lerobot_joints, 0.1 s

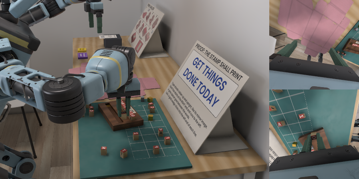R joints 128 72 -91 116 -87 93 -33, 451 -363 83, 1 0 -100, -98 22 -1, 17. L joints 137 26 -71 86 102 -116 65, 519 137 273, 0 0 -100, 0 -100 0, 110. Torso joints 325. Base. Camera 74 -1271 620, 38 83 -41, 91 -42 1
{"right_j1.pos": 128.2, "right_j2.pos": 71.7, "right_j3.pos": -90.7, "right_j4.pos": 116.4, "right_j5.pos": -86.5, "right_j6.pos": 92.9, "right_j7.pos": -32.5, "right_grip.pos": 16, "left_j1.pos": 136.6, "left_j2.pos": 26.1, "left_j3.pos": -71.0, "left_j4.pos": 86.3, "left_j5.pos": 102.2, "left_j6.pos": -115.5, "left_j7.pos": 65.1, "left_grip.pos": 100, "t1.pos": 325.3, "forward.pos": 0.0, "left.pos": 0.0, "turn_left.pos": 0.0}

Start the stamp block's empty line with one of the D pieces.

{"right_j1.pos": 127.2, "right_j2.pos": 69.1, "right_j3.pos": -90.0, "right_j4.pos": 118.1, "right_j5.pos": -86.2, "right_j6.pos": 92.4, "right_j7.pos": -38.2, "right_grip.pos": 13, "left_j1.pos": 136.6, "left_j2.pos": 26.1, "left_j3.pos": -71.0, "left_j4.pos": 86.3, "left_j5.pos": 102.2, "left_j6.pos": -115.5, "left_j7.pos": 65.1, "left_grip.pos": 100, "t1.pos": 325.3, "forward.pos": 0.0, "left.pos": 0.0, "turn_left.pos": 0.0}
